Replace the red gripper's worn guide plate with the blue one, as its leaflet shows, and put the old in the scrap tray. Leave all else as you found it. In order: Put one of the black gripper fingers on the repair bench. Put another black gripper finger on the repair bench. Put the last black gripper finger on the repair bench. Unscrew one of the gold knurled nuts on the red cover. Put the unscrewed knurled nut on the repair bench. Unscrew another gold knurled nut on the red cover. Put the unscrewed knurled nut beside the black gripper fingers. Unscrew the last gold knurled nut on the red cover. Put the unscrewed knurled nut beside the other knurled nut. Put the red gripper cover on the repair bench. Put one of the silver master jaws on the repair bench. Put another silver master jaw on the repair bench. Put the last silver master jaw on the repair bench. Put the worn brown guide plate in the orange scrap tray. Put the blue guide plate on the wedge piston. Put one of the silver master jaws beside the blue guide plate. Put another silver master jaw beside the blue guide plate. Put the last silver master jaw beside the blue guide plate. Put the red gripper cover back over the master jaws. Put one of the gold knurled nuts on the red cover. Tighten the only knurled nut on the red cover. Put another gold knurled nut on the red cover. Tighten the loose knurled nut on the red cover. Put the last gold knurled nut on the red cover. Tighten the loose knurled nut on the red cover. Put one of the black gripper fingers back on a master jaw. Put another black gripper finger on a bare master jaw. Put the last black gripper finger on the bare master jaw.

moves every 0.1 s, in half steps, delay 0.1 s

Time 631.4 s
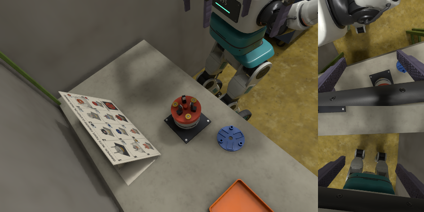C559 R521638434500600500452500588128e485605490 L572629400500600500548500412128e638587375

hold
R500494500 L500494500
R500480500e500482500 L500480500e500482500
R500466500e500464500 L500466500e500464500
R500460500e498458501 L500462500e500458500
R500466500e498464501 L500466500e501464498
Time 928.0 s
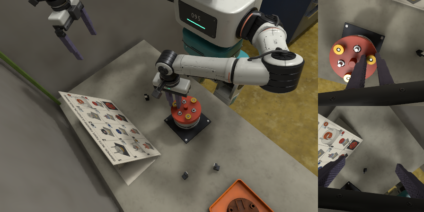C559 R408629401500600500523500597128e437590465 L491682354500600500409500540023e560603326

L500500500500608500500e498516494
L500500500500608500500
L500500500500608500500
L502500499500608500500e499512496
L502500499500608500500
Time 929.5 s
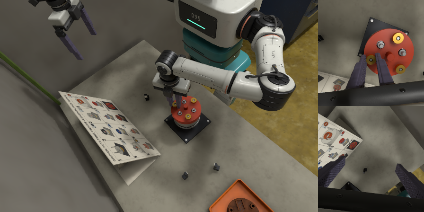C559 R409629401500600500523500597128e437591465 L491682355500600500588500452023e559616322

L500500500500608500500
L500500500500608500500e501506498
L500500500500608500500
L500500500500602500500
L500500500500562500500
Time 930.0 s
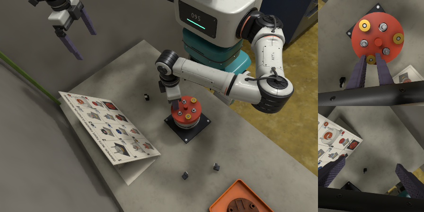C559 R409629401500600500523500597128e437590465 L491682355500600500503500400023e559619322

L500500500500520500500
hold
hold
L500500500500500500515
L500500500500500500510
hold
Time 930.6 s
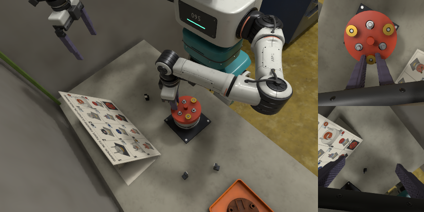C559 R409629401500600500523500597128e437590465 L491682355500600500475500403023e559620321

hold
hold
hold
L500500500500492500500
L500500500500454500500
L500500500500414500500e502488501
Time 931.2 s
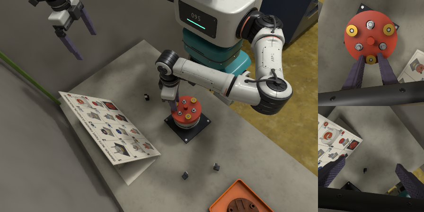C559 R409629401500600500523500597128e437590465 L491682355500600500478500402033e559620321

L500500500500396500500
L498500501501392502500
L498500501501392502500e504490501
L500500500500392500500
L500500500502392499500e501484504
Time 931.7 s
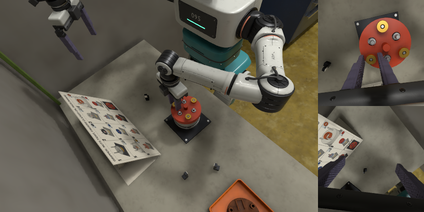C559 R409629401500600500523500597128e437590465 L491682354499600500566500425033e559617322

L500500500502392499500
L502500499500392500500
L500500500500392500500
L500500500500392500500e503484503
L500500500500392500500
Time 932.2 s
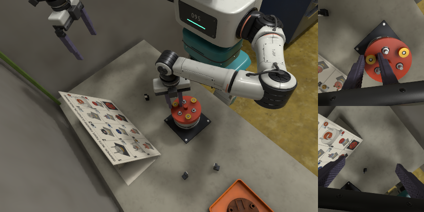C559 R409629401500600500523500597128e437590465 L491682354500600500598500519033e559614323

L500500500500392500500
L498500501500392500500
L500500500500392500500e502482506
L500500500500392500500
L500498500498392501500
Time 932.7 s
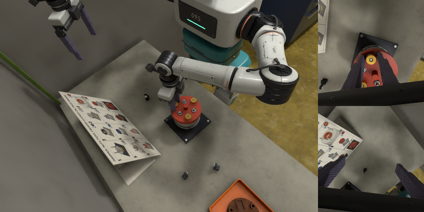C559 R408629401500600500523500597128e437590465 L491682354500600500533500594033e560610324

L500498500500392500500
L501500502500392500500e503480505
L500500500500392500500
L500500500500392500500
L500500500500392500500e502482508
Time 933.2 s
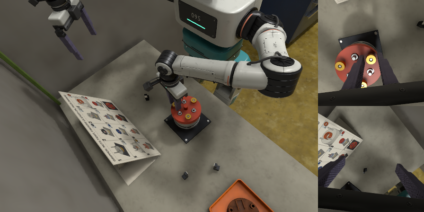C559 R409629401500600500523500597128e437590465 L491682355500600500435500576033e560605325

L500500500500392500500
L500500500500392500500
L500500500500392500500e499476513
L500500500500392500500
L500500500499392498500
